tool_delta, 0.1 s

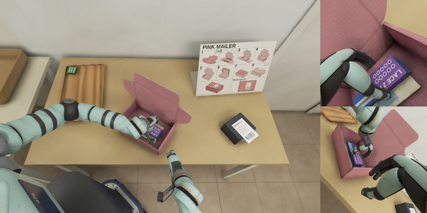R 70 734 156, -3 98 20, -13 -20 97, 30, tips 12 18 105, 18 61 105, 4 61 105. L -11 842 354, 0 100 0, -53 0 -85, 66, tips 12 0 105, 18 -78 105, 3 -78 105. Base. Camera 897, 3 87 49, 100 -4 0

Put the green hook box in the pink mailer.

R500500500500500500500t500500500i500500500m500500500 L495500446500500500495t501496501i500503501m500501500 B500500500
